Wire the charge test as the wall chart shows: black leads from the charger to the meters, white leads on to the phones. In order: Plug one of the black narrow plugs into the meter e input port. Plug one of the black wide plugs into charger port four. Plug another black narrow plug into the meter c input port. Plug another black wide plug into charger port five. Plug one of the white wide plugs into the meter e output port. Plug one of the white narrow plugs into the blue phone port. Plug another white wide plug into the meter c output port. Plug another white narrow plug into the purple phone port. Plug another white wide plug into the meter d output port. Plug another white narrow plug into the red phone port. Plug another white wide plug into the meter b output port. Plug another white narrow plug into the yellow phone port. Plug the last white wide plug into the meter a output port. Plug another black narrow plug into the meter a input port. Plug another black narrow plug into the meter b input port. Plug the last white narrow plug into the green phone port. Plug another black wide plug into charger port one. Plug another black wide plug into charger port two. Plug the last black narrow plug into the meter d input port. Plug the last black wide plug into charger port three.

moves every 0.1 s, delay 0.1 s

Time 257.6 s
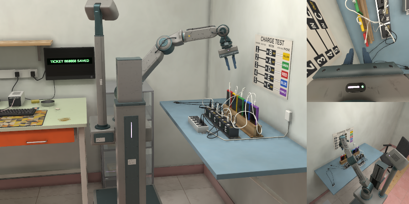C514 R618592812532595504406531516026e516556826

R494499552530510494500
R495502549529509495500
R495510548529508497500
R495517549528507498500
R494524548528506499500e488493501
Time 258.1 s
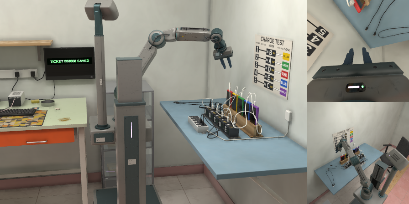C514 R616595834541582540412524542026e505548826

R494528545526505500500
R495537538522503500500
R496545531516502500500
R497555523510501500500
R497560519505501501500
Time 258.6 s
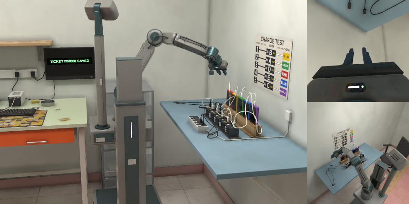C514 R614613854545562564415506553026e505549827

R498563515503501501500
R498563516503500500500
R497562515503500500500
R498558514
R498545510502501500500
